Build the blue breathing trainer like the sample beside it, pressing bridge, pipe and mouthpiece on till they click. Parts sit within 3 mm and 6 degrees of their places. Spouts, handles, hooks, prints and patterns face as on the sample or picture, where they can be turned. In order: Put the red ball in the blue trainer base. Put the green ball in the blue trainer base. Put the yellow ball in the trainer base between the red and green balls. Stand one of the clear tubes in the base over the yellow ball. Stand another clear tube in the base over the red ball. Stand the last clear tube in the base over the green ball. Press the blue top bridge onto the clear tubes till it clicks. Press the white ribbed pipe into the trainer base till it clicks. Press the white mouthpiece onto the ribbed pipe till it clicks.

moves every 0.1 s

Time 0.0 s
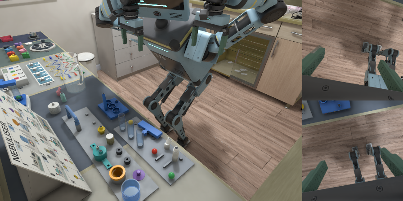C536 R478589475499600500433499574110e436568530 L552573431500600499432500573110e619541465

hold
R500498500 L500498500
R501493501e502493501 L501493501e503498494
R501486501e503486502 L501486501e504493491
R501480500e504480503 L501481501e503487492
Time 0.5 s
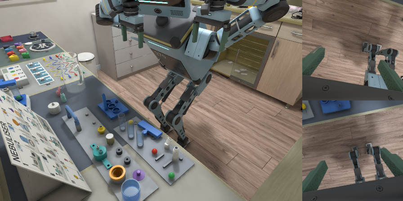C536 R479584475499600500433499574110e437564531 L553568432499600499432500573110e619540463

R500476500e505478503 L500477500e501484494
R500475500e505478503 L500475500e500482496
R500478500e504479503 L500478500e501482497
R500480500e503480503 L500481500e501482497
R500480500499500501500e503480503 L500480500e501482498
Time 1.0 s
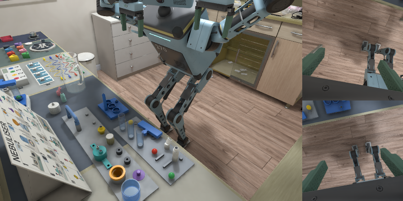C536 R479571475499600500433499574110e440552532 L553556432499600499432500573110e620530461

R500481500e503481502 L500481500499500500500e501482499
R500481500500500500500e503481502 L500481500e501482499
R500480500e503480502 L499480499e500481499
R500481500e503480502 L499480499e500481499
R500480500e503479502 L500479500e500481499
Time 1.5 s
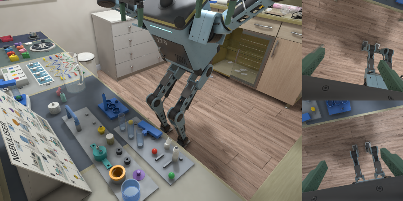C536 R479562475499600500433499574110e441542533 L553546432499600499432501573110e620520460

R500479500e504479502 L500479500e500481499
R500480500e503480502 L500480500e500482499
R499482499e503481502 L500482500e500482498
R499482499e502481502 L499482499e500482498
R500485500e501483501 L499484499e501483497
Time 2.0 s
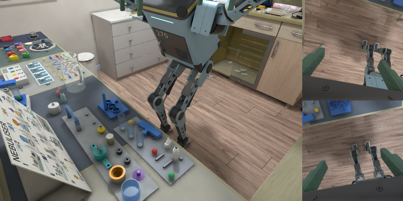C536 R478550475499600500433499574110e443530534 L552534432499600499432501573110e619509459

R500491500e500488501 L499490499501500500500e501487496
R499497499 Le500495496
R499500499501500499500
L500500500
R501499501500500500500
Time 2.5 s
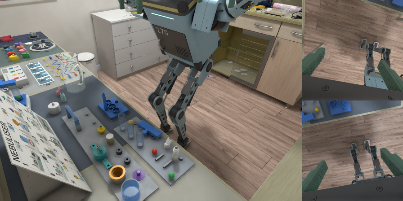C536 R478549475500600501433499574110e443528534 L552533431499600500432500573110e620506458

hold
R500499500 B501501500
B506505498
B514513495
B523521492
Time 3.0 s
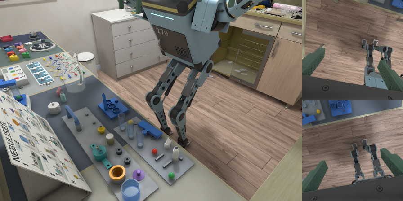C536 R477548471499600500433499575110e442528532 L551532427499600499433500574110e619506454

B529526490
B533529489
B532529489
B528525490
B521519492
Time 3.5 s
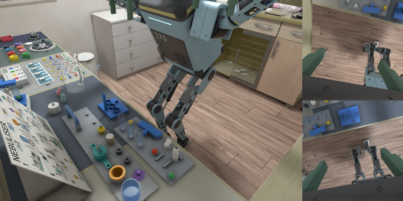C536 R471549451500600501436499577110e439528514 L543533403499600500436500577110e612506429

B512511496
hold
hold
L501499503
hold
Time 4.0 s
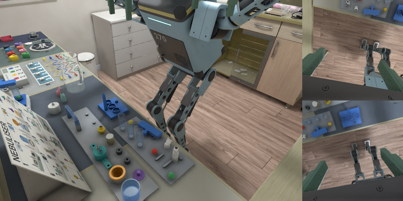C536 R471549450499600501437499577110e438528510 L542533402499600499436500577110e611506425

hold
hold
hold
hold
hold
hold
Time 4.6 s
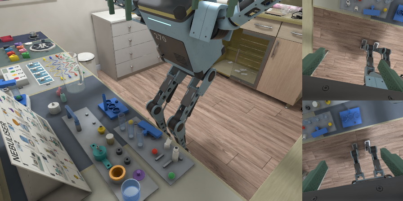C536 R470549449500600501437499577110e438528510 L542533401499600500436500577110e611506425

hold
L501501499
L502502498501498501500
L504503496501497503500
L506505494502496504500
L508508493502495504500
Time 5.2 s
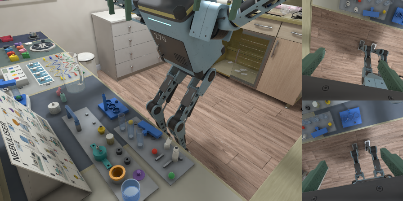C536 R470549449500600501437499577110e438528510 L543534400496600501434497575110e613509423

L508510492503494505500e513513498
L508512491504494506500e514516498
L508515490505493507500e515521495
L508517490505492507500
L506519490506492508500
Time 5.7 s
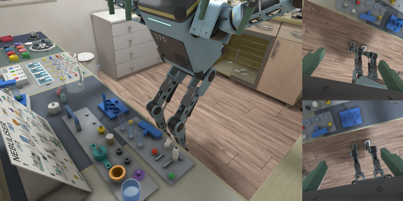C536 R470549449500600501437499577110e438528510 L548541395485599507426484566110e621520421

L503523490507492508500
L499525491507493508500
L496526493508494508500
L493526494508495507500
L489527495508496506500e500530487
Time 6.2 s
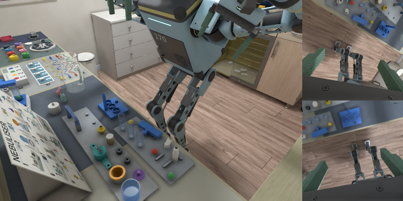C536 R471549449500600501437499577110e438528510 L547555390467593518422462551110e626538414

L486527497508498505500e498532486
L484526499507499504500e494531485
L484524500505500503500e493527487
L483523501504502502500e489523486
L483521502503503501500e487521485
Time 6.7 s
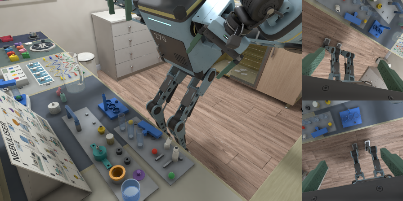C536 R471549449500600501437499577110e438528510 L540568390460587528425452545110e623553407

L483521502502504499500e486518487
L483519502500505498500
L483518503500505498500
Re501500500 L482515504499505498500e483508488
L481515505498506497500e482505487
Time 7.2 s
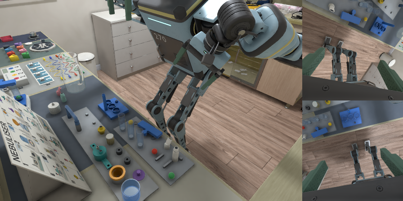C536 R470549449499600501437499577110e438528510 L530578391465587533428452549110e614561400

Re500499500 L480513505496506496500e480501488
Re500501500 L481513505496506495500e480498489
L484509504495506496500e481496489
L485508504494506496500e483495491
Re500500500 L487507503494505495500e483492493
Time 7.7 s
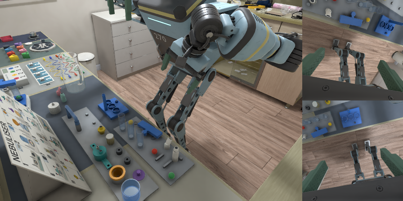C536 R471549449499600501437499577110e438528510 L520585394476593529431463562110e604560394

Re500501500 L488506502494505495500e483489493
L489504501493505495500e484489495
L491503500492504495500e485488496
L493503499493503495500e487487497
L494502498493503495500e488486498
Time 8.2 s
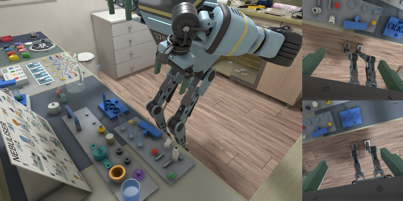C536 R471549449499600501437499577110e438528510 L515587394487597519433477571110e595554391

L495500498493503495500e491485499
L497500497493502496500e492486500
L498499497494502496500
L499499497494502497500e493491500
L499499496495501497500e496489501
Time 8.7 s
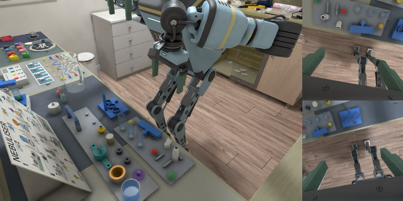C536 R470549449499600501437499577110e438528510 L513587393496600506436493576110e591547391

L500499497496500497500e497490501
L500499497496500498500
L500499498497501499500
L500499498e499496501
L500499499499500499500e500495501
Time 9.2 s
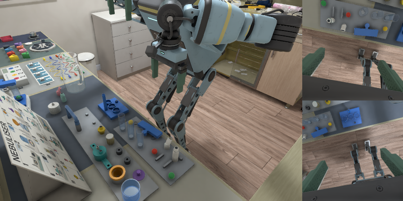C536 R470549449500600501437499577110e438528510 L513587391499600500436499577110e589543391

hold
L500500500500500500500
hold
hold
R496500507e494497508 L500499499500503500460
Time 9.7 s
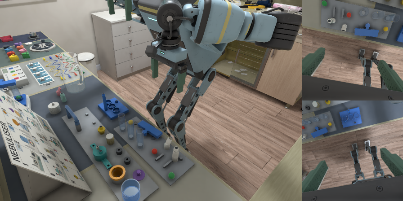C536 R471549449500600501437499577110e438528510 L513587391500600500436500577110e589543391

R492500515e488490519 L499499497500507501460
R484499526e481484532 L495498487500512502460
R479499536e477480544 L491498477500516502460
R476500542e477481551 L489499472500518502460
R474500544e477490549 L489501472500518502466
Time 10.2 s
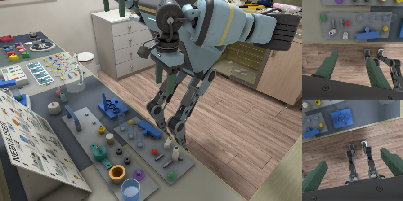C536 R461549464499600500437499577110e428520529 L509586382497600500456498590051e587543391

R474500544e477501545 L492504478500518502500
R475500543e479506542 L494507485500519502500
R475500542e482508541 L496511489500519502500
R477499539 L496513491500519502500
R482500530 L497518492500519502500
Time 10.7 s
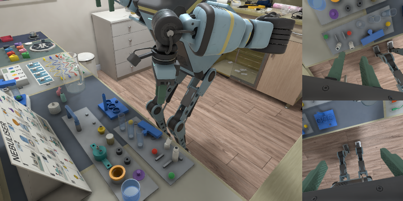C536 R448549487500600500437500577110e417522553 L506591374494600502490497599031e584545390

R489500519 L497521492500519503500
R495500509 L498526492500519502500
L498529493500518502500e500506499
L497532494500518503500e501507499
L498534495500519503500
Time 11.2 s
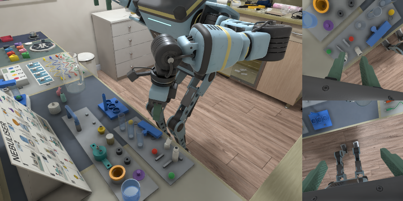C536 R445549493500600501437499577110e415524558 L505605370491599505526498597031e584550389

L499540497500519502500
L499543497500519502500
L499545498500519502500
L499545499500517502500
L499536500500513502500e496509499
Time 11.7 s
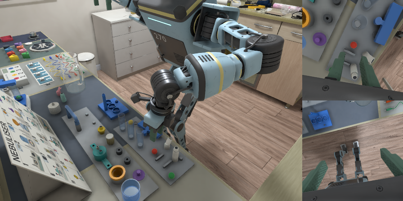C536 R445549493500600501437499577110e415524558 L504628369490599509558499582031e582559387

L500524500500509501500
R500500500 L500511500
hold
L500500500
hold
hold
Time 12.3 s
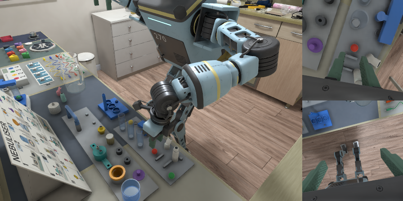C536 R445549492500600501437499577110e415524557 L504635369490599509564499577031e580560387

L499507502
L499515504
L498525505
L498531505
L499528504
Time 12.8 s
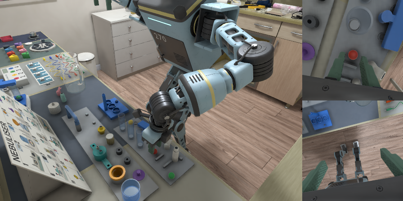C536 R445549492500600501437499577110e415524557 L503646371490599510564499577031e578564387

L500519501
L499509500
hold
L500500500
L500500500499500500487
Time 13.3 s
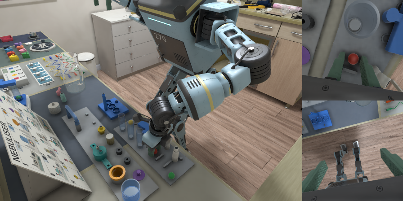C536 R445549492500600501437499577110e415524557 L503650371490599509564499577031e577566387

hold
hold
hold
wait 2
L500491500
L500481500e503489500
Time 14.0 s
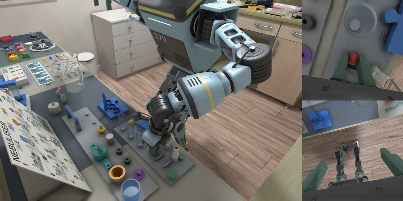C536 R445549492500600501437499577110e415524557 L503649371490599509564500577021e578565387

L501466500500499500500
L500454501500498499500
L494450508499497498500
L486456517498497497500
L477469529498497497500e484485499
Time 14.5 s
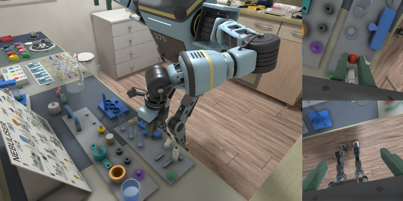C536 R445549492500600501437499577110e415524557 L499624376492599506560500580021e579557387

L471483538499497498500e475488498
L468493542499497498500e469490500
L467498542499498498500e465491501
L466500543499498499500e460492503
L466501543499498499500
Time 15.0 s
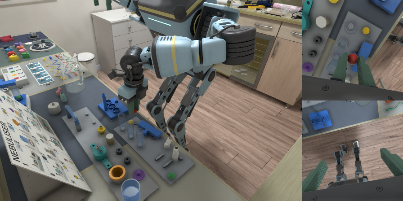C536 R445549492500600501437499577110e415524557 L481622399495600504556500583021e562551387

L467501543499498499500
L467503543499498499500
L467507542499497499500e455499513
L467513542499497499500e452501517
L471521537499497498500e458507517
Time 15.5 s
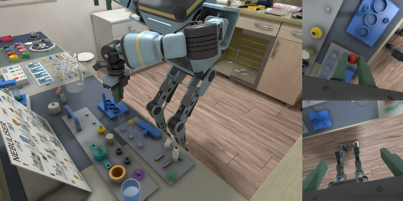C536 R445549492500600501437499577110e415524557 L463626423498600502552500585021e537551393

L477528530499497498500e462514517
L486527518499498499500e475514512
L495521508499498499500
L499511502
hold
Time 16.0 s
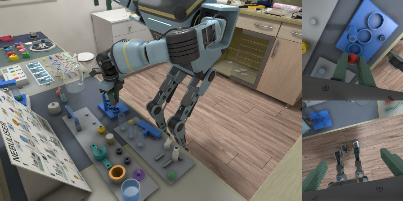C536 R445549492500600501437499577110e415524557 L458636430500600500549500587021e525557399

hold
hold
L500505501
L500511502
L500516503
L500518503
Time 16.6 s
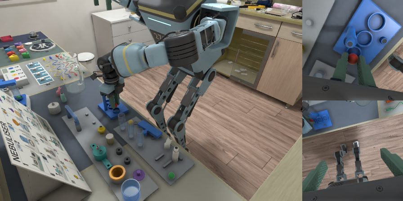C536 R445549492500600501437499577110e415524557 L458642430500600500549500587021e524559399

L501516502
L501511501
L500506500
hold
hold
hold
